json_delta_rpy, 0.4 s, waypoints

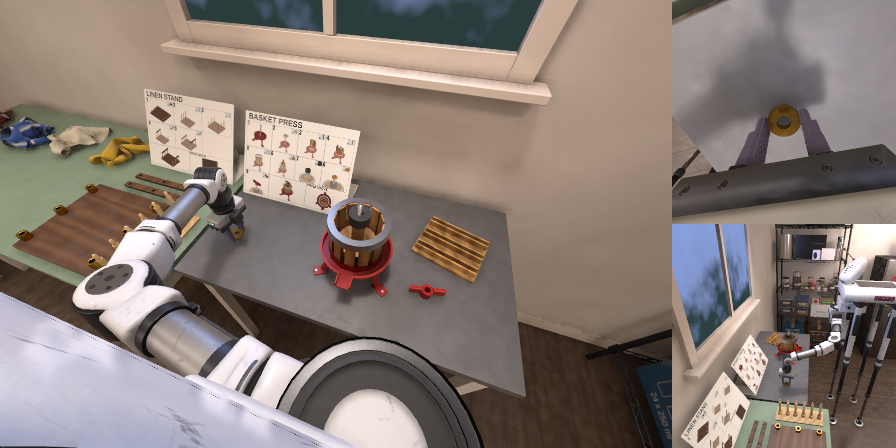R 607 497 43, 0 0 -100, 100 -8 0, 39. Base. Camera 242 26 691, 60 21 -77, 33 -94 0

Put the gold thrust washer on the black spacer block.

{"arm": {"position": {"x": 11.7, "y": -129.8, "z": 108.3}, "rotation": {"roll": -0.2, "pitch": 0.1, "yaw": 0.0}, "grip": 0.23}}
